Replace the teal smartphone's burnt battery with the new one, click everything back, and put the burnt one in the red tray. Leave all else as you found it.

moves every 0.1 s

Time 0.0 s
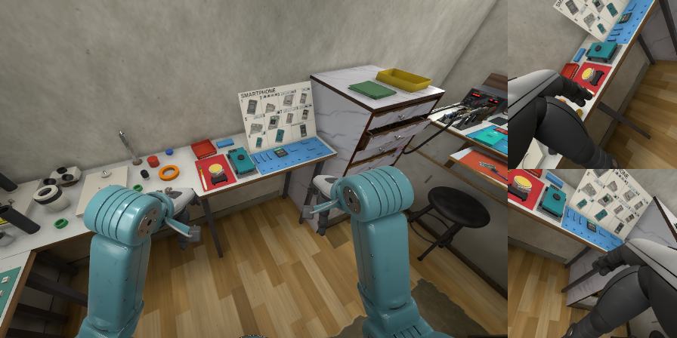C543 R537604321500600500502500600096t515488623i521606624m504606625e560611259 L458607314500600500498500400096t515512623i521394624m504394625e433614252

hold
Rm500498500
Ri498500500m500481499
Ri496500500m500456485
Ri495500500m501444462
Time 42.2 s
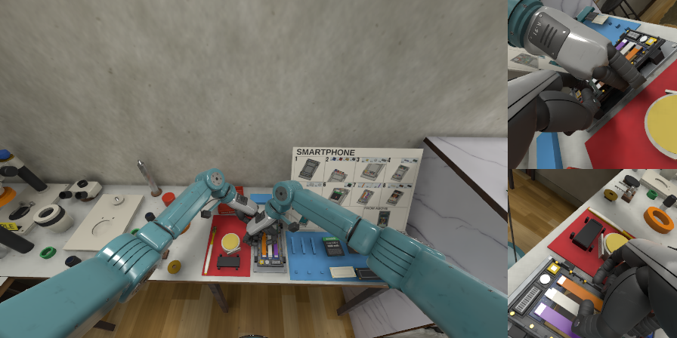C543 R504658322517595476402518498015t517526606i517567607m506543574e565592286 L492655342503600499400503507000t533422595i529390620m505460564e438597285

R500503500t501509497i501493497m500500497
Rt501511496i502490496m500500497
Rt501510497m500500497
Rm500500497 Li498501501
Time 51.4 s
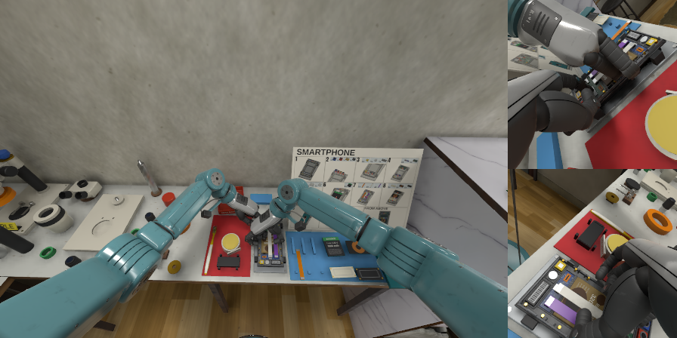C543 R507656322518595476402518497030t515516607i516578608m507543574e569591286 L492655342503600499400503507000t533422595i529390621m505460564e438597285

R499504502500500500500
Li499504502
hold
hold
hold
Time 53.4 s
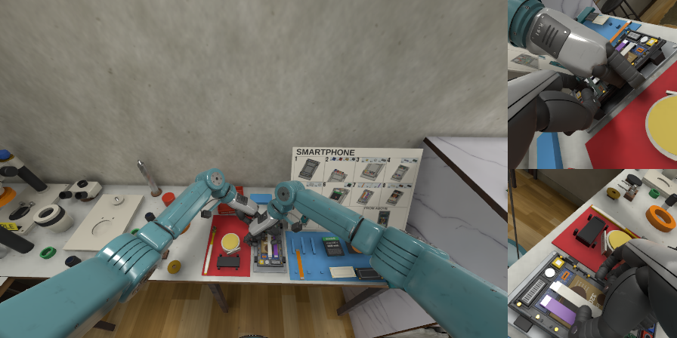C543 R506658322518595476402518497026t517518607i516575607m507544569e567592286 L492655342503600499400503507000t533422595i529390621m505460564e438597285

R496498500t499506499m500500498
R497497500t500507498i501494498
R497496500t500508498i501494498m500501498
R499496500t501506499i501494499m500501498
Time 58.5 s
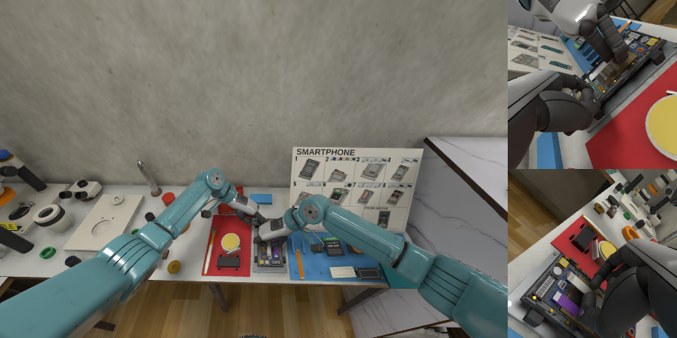C543 R510654321496600500400496502000t518535606i518558608m507544563e587596275 L492655342503600499400503507000t533422595i529390621m505460564e438597285

R524491491500499500500
R536495485500498500500m500500501
R543499482500498501500t500503498i500497498
R545501482500498501500m500499502 Li498504502
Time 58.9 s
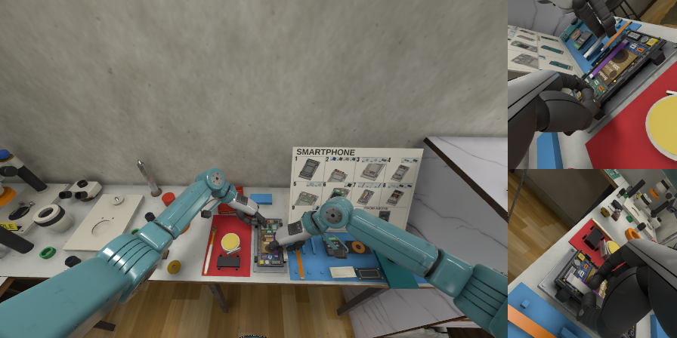C543 R523651315496600501400496500001t518535606i519558608m507545563e599593268 L492655342503600499400503507000t533422595i529390621m505460564e438597285

R546503482499498500500
R543508483499498499500
R533520487499498500500m500500501
R522529491499498500500
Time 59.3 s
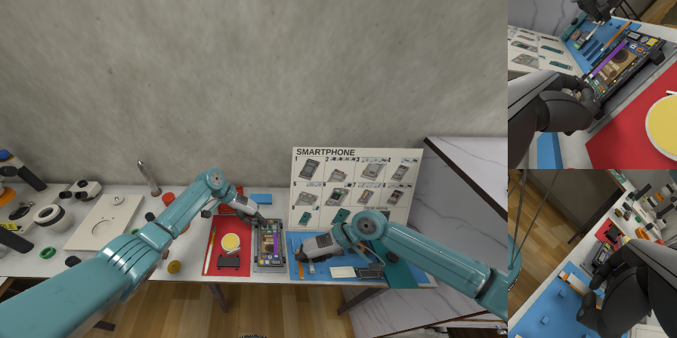C543 R541655308496600500400496497001t518535606i518558608m507544565e610589259 L492655342503600499400503507000t533422595i529390622m505460564e437597285

R511527497
R503519500t500502499i500498499
Rt500501500i500499500
R500503500t500499500i500501500
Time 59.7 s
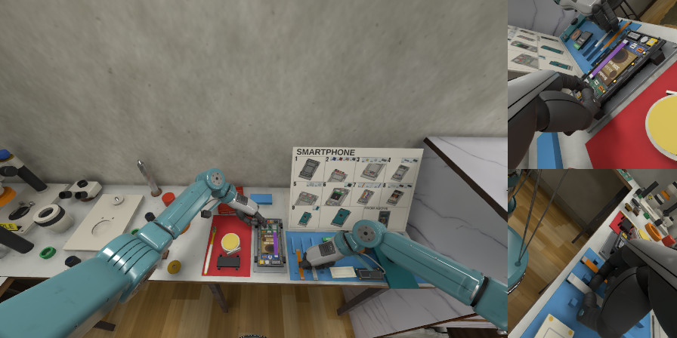C543 R544663307496600500400496496001t518535606i518558608m507544565e608591257 L492655342503600499400503507000t533422595i529390622m505460564e438597285

Rt500498500i500502500
Rt500497500i500503500
Li498503501
hold
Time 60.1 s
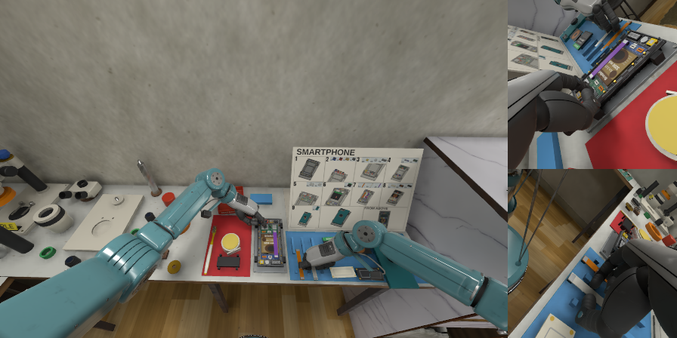C543 R544663306496600500400496496005t518533606i518561608m507544565e608591257 L492655342503600499400503507000t533422595i529390622m505460564e438597285

R500500501
Ri499501500
Li499504501
hold
R500498501m500499504
R500491501m500500506
R498482502498500500500t500500501m500500506
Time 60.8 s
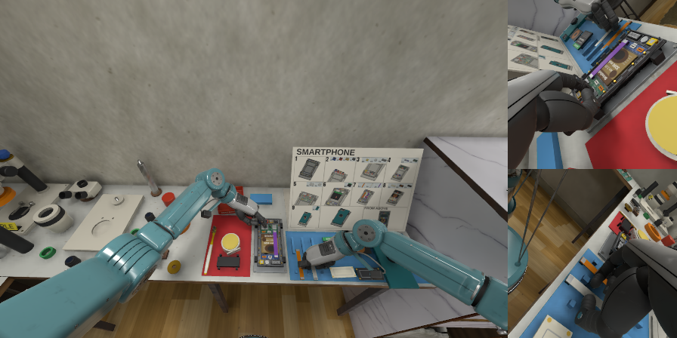C543 R543662307496600500400496496005t518533606i518562608m507543569e609591257 L492655342503600499400503507000t533422595i529390621m505460564e438597285

R489474507495501499500m500500505
R476472513492502498500m500500502
R460482520490502497500m500500502
R450494525488502497500e455507544
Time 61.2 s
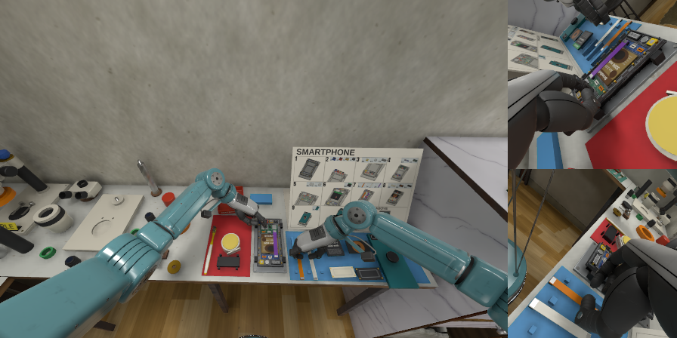C543 R534652311499599489400499499005t518532607i518562608m507544573e603590267 L492655342503600499400503507000t533422595i529390621m505460564e438597285

R450501525489502497500 Li498504502
R459505521492502497500
R474510513495501499500
R487513507
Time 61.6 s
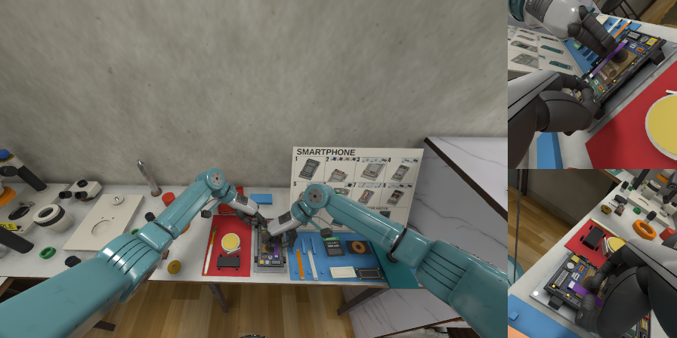C543 R517653319502597476400502501005t518532607i518562608m507544574e584592280 L492655342503600499400503507000t533422595i529390621m505460564e438597285

R496510503500500500500
hold
R500501500500500500500
hold
hold
